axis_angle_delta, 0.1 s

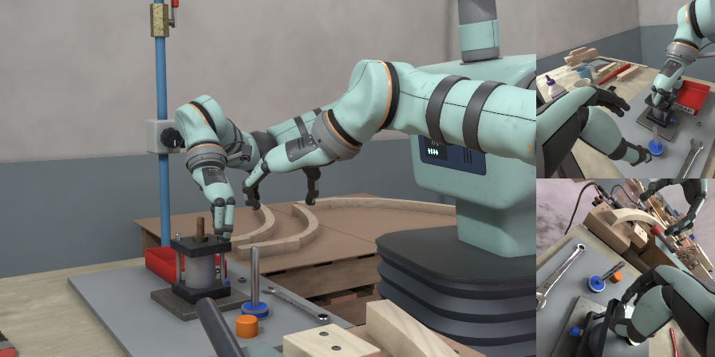R 500 -3 113, 0 0 -100, 3 100 0, 4, tips 16 25 91, 15 47 92, 5 37 58. L 448 130 200, -11 -56 -82, -98 20 0, 60, tips 12 -3 105, 20 -75 105, 6 -76 105. Base. Camera 705 865 346, -30 -94 -15, -95 31 0

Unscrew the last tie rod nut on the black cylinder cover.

right position: 0.1 0.1 0.0; rotation: 0.04 -0.01 1.00 7.5; gripper: 0.0; thumb: 0.0 0.1 -0.1; index: 0.1 -0.1 -0.1; middle: 0.0 0.0 0.2
left position: 0.0 0.0 0.0; rotation: -0.45 0.83 -0.32 0.1; gripper: 6.0; thumb: 0.0 0.0 0.0; index: 0.0 0.0 0.0; middle: 0.0 0.0 0.0
base: 0.0 0.0 0.0
